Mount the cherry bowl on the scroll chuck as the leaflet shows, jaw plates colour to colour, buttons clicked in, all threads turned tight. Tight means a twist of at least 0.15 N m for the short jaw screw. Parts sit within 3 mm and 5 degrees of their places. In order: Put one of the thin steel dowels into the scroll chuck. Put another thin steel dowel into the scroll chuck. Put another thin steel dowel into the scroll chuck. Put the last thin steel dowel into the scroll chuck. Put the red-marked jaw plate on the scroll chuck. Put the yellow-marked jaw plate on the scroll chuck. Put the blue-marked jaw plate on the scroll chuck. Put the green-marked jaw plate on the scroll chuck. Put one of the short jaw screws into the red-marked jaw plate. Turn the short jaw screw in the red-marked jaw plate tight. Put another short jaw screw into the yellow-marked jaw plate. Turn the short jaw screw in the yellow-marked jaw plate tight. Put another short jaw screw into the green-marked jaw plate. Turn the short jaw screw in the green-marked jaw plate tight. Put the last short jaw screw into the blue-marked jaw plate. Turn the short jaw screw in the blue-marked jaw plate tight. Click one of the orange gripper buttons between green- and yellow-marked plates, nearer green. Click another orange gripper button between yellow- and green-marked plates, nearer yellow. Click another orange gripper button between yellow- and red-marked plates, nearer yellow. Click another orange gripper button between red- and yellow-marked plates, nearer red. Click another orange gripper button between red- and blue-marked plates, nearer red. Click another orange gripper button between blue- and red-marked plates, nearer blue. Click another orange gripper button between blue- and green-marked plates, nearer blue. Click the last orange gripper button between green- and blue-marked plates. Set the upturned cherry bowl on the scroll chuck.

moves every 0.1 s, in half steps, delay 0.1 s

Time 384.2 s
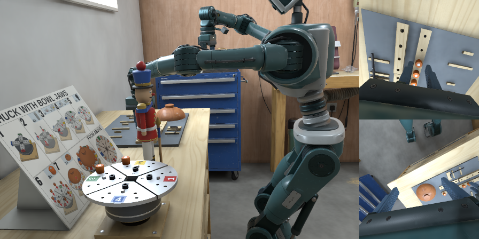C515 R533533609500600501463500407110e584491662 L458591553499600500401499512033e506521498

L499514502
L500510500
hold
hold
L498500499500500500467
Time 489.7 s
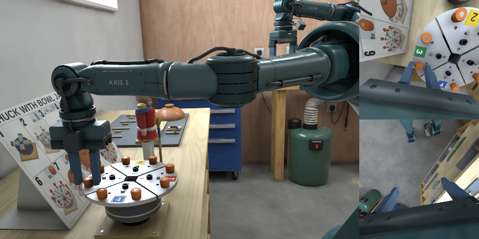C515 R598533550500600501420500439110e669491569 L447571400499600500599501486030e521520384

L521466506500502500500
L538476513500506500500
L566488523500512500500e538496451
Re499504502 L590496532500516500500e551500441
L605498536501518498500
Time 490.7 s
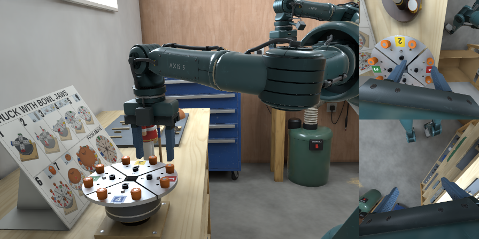C515 R598533550500600501420500439110e669491570 L488566415499600499593501463064e542518363

L609498540501520498500e536504478
L608498539500520497500e528504482
L605500539500518497500
L599500537501516498500
L580502529501514498500
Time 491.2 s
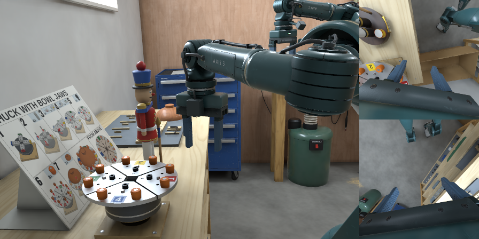C515 R598533550500600501420500439110e669491570 L517565426499600500585501448064e549518359

L558500521501510498500
L535500514
L519500508501504498500
hold
hold
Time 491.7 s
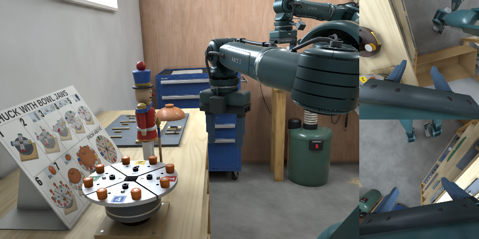C515 R598533550500600501420500439110e669491570 L524565429499600500583501444064e550518358

hold
B503499498
B509497492
B519493484
B529489475
B539485467
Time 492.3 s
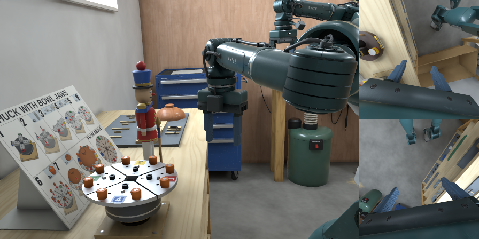C515 R599533558500600501418501443110e671491575 L521565440500600501580501440064e544518369

B547482460
B553479455
B558477450
B563475446
B565474444
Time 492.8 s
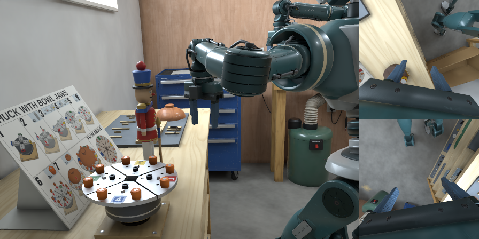C515 R609533588500600501410500455110e684491597 L514565483500600500571501429064e524518415

B565473443
B564474443
B562475446
B558477450
B553479454
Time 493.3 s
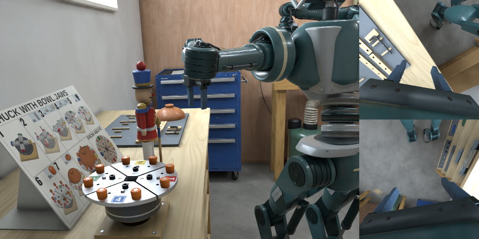C515 R628533627500600501403500474110e704491620 L514565543500600500555500417064e511518473

B546482460
B538485467
B529489475
B519493483
B509497492
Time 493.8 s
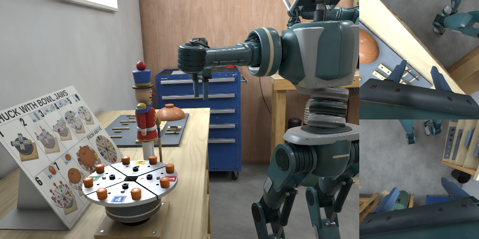C515 R645533648500600500401500486110e717491630 L521565579500600500544500410064e509518506

hold
hold
hold
hold
hold
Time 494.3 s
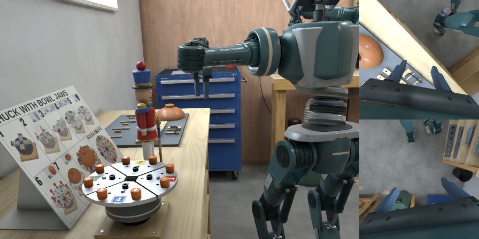C515 R645533648500600501401500487110e717491630 L521565580500600500544500410064e509518507

hold
L489502514500494500500
L475506531500486500500
L457510555500476500500
L442512574500470500500
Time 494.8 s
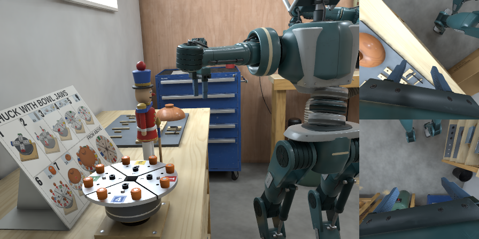C515 R646533649500600501401500487110e717491630 L518566585500600500550500413064e505517512

L433512585500466500500
L431514588500462500500
L429514590502462501500
L429514590500462503500
L429512590500462503500
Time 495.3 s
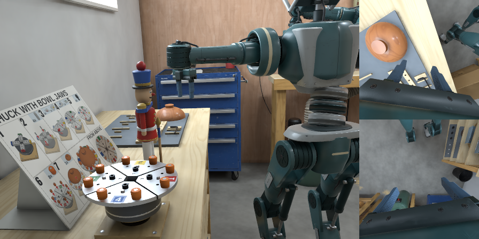C515 R645533649500600501401500487110e717491630 L500569607501600500574500433064e497518534

L432512586500464500500
L441512576502468501500
L452514562502474501500
L468520539502482501500
L484528520
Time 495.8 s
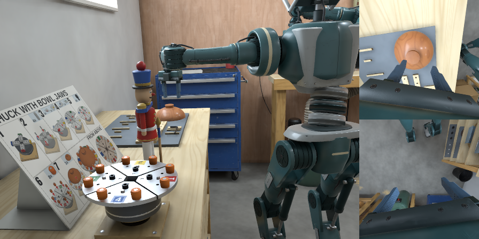C515 R646533649500600501401500487110e717491630 L486573626501600500590499457064e496521552

L492526506500496503500
L497516500
L500506500500500500500
hold
hold
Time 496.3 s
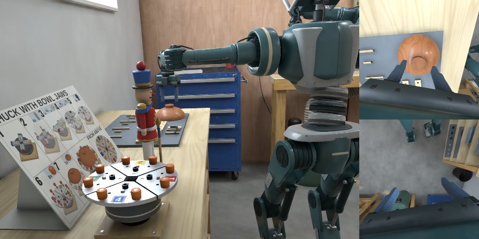C515 R646533649500600501401500487110e717491630 L484578627500600500591500459064e496521553

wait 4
L498500499
hold
hold
hold
L497512497
L495522496
L495528496
L498526499
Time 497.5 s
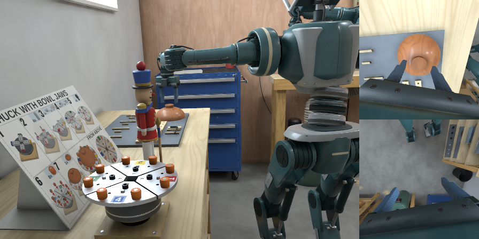C515 R645533649500600501401500487110e717491630 L483581627500600500591500459064e496522553

L500520500
L500512500
hold
hold
L500500500500500500460
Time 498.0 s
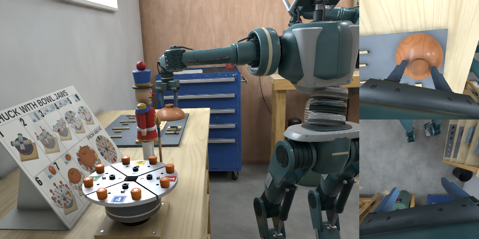C515 R646533649500600501401500487110e717491630 L483584627500600500591500459064e496522553

L500500500500500500460
L500500500500500500460
L500500500500500500460
L500500500500500500460
L500500500500500500490
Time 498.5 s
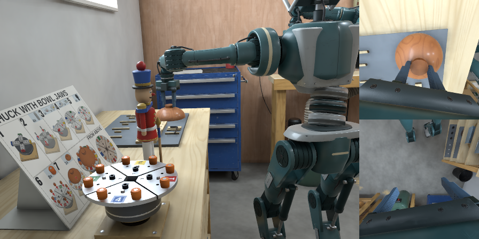C515 R646533649500600501401500487110e717491630 L483584626500600500591500459043e496522553

L500500500500500500490
L500500500500500500490
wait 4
L500484500
L500468500
L503452497502502501500
L506448489502504501500
L515454469500510500500
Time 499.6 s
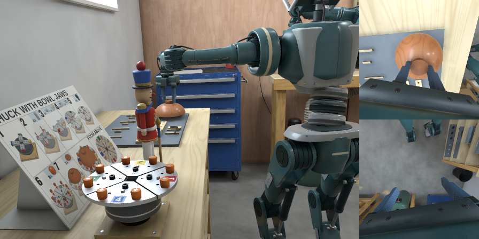C515 R646533649500600501401500487110e717491630 L484576626500600501591501458043e496521551

L527464448498518499500
L537468427500524500500
L544468415500528500500e508490414
L548466410498530499500e514494410
L548466410498530499500e519498410
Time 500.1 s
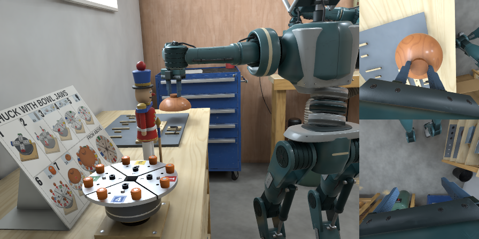C515 R646533649500600500401500487110e717492630 L493567607499600500580501439043e498518532

L548466410500530497500e527496413
L548468407500530497500e532502413
L548466407498532499500
L546466409500530500500
L547468411500530500500e555476413
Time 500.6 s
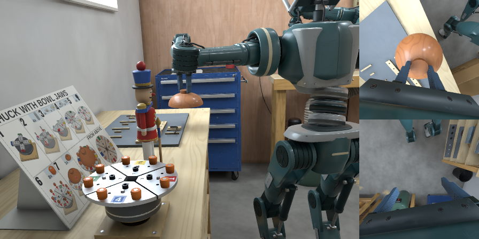C515 R645533649500600501401500487110e717491630 L507558581499600501558501419043e507518510

L544468415498528499500e564454415
L537472429498524499500e562454427
L529478446498518499500e550478445
L519486464500512500500
L511492478500508500500
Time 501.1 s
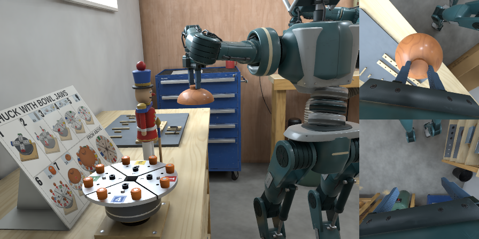C515 R646533649500600501401500487110e717491630 L514552567499600501544501410043e521511493

L506496489
L503498497498502499500
hold
hold
B497501504
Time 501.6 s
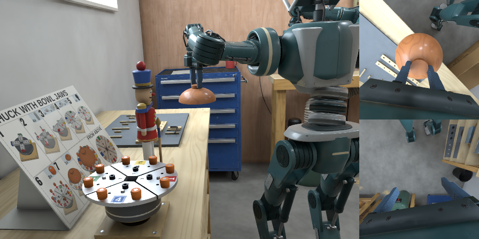C515 R645533649500600501401500487110e717491630 L515552566500600500542500409043e522511492

B489503514
B476505528
B464508543
B453509556
B445511565
